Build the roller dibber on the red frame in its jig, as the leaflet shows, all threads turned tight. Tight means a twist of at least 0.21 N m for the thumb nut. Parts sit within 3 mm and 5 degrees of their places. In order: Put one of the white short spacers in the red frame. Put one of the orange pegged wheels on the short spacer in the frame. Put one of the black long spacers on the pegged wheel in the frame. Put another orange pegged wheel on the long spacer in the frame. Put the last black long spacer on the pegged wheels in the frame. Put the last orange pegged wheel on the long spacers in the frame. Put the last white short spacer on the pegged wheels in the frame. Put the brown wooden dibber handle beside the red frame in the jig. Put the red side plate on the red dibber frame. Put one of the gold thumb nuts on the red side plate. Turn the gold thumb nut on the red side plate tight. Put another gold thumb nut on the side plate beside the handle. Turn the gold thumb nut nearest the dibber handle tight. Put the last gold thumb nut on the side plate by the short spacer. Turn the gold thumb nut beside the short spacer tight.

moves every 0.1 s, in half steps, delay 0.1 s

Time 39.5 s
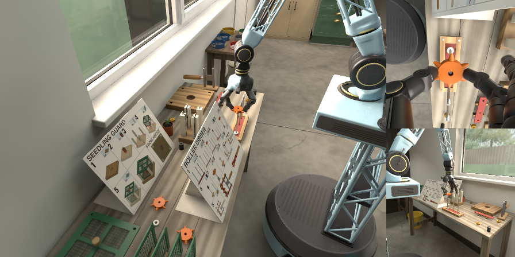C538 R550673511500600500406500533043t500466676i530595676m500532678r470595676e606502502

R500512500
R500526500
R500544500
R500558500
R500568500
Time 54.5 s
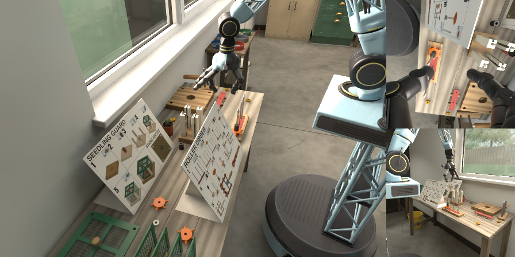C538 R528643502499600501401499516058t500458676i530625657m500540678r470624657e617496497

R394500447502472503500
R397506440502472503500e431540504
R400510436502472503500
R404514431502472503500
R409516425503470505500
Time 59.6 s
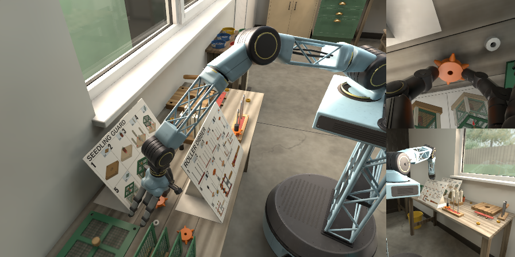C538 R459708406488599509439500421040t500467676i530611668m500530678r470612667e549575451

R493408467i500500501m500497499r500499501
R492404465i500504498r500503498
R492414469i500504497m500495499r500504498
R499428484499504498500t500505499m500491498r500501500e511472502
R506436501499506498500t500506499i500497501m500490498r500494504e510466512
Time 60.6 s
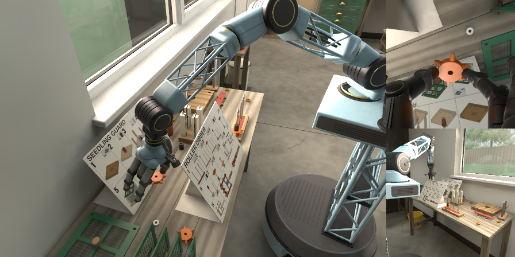C538 R463669404489599510431500428040t500467676i530602673m500530678r470602673e558551455

R550442589498526497500i500508495r500508495
R554446591498526497500t500503499i500509495m500497499r500509495
R555450593501526497500t500502499i500508495r500508495
R559454593501526497500i500507496m500498499r500507496
R561458591500526496500i500506496m500497500r500506496
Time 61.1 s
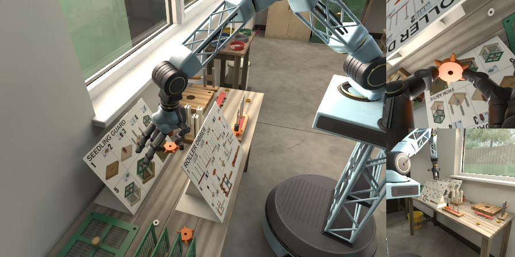C538 R474655425491599510418499443041t500467676i530610668m500531678r470610668e571529468

R562462593500526496500t500504499i500502499m500494499r500502499
R565464594501526497500t500507499i500496503m500490498r500496503
R568468592501526497500t500506499i500493505r500493505
R572468589499528498500t500505499m500493498r500493504
R573472588501528497500t500503499m500495499
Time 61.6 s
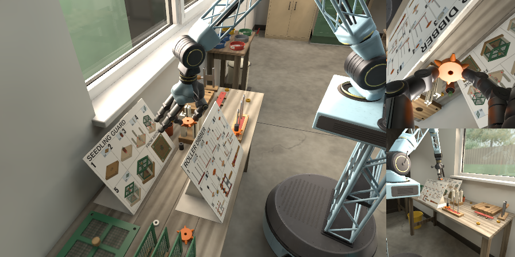C538 R492644452495599511406499466040t500467676i530613667m500530678r470612667e587513479

R575476587501526497500m500496499r500498501
R577480583501526497500t500502499i500501499m500497499r500501499
R580482584501528497500i500503498r500504497
R582486583501528497500t500502500i500505496r500506496
R583490582502526499500t500504500m500494499
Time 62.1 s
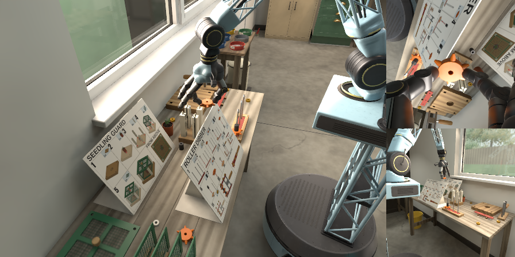C538 R512638476499599512400500491041t500467676i530611668m500531678r470609668e605501485

R587496580503526498500t500505499i500498501m500492498r500499501
R588502574503526498500i500493504r500494504
R585510574502526499500t500504499m500494499r500493504
R583518570501524497500t500503499i500498502m500496499r500497502
R575526561501522497500t500502499i500503499m500497499r500502499
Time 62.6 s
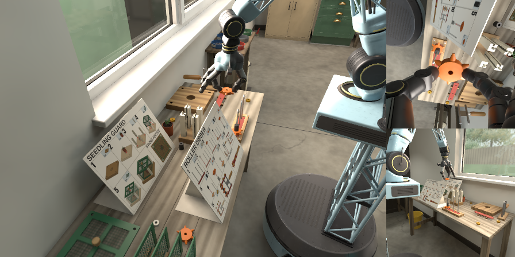C538 R533637495501599513401499513040t500467676i530609668m500530678r470609668e622493487

R566534551502518499500i500505497r500506497
R552542540502514499500i500505496m500497500r500506496
R542550532502512499500t500504499m500494499
R530558524502510499500t500506499i500498501m500491498r500498501
R519562514t500505499i500493505r500493504e461516520
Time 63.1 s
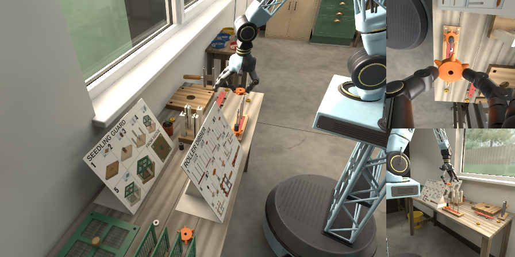C538 R550646510504599513405500530041t500467676i530613666m500531678r470613666e625493490

R509560506i500493505m500493498r500492505e455518519
R504552502t500503500m500495499r500495503e458518513
R500528500i500500499m500496499r500501500e476510503
R500508500t500502499i500504497m500497499r500505497e493502500
Rt500502499i500507495r500507496e502500499
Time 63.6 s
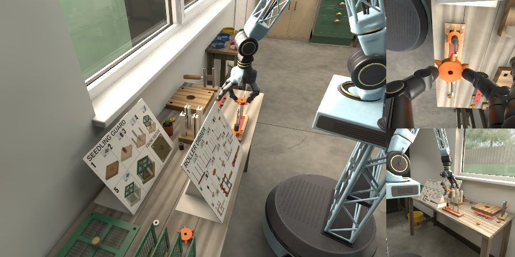C538 R554662512505599513406501533040t500467676i530606670m500530678r470607670e615497494

Ri500508495m500498499r500507495
R499502498t500503499i500506496m500496499r500505496
R490512495t500505499i500501500m500493498r500499500
R479524490t500507499i500493505m500489498r500493505
R479530490r500492505
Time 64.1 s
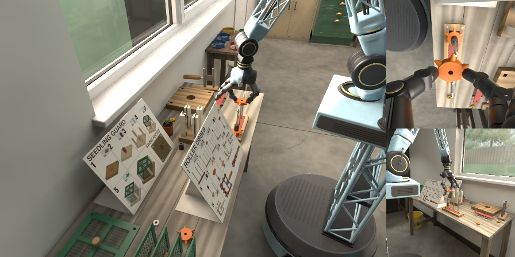C538 R554662512505599513406500533041t500467676i530615664m500531678r470615665e613498494

R487528491i500492505m500490498r500492505
R495522496501500502500t500505499i500492504m500493498r500492505
R497518499t500504499i500495503m500495499
R500518500t500503499i500499500m500496499r500501500
R503516501t500502499i500505497m500497499r500506497
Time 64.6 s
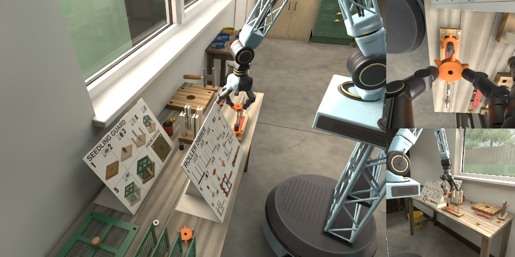C538 R550669510505599513406500533040t500467676i530603672m500530678r470603673e606501494

Ri500508495r500508495
R500504500i500509495r500508494
Rt500504500m500494499r500505496
Rt500505499i500499501m500493498r500499500
R500502500t500506499m500492498r500494504
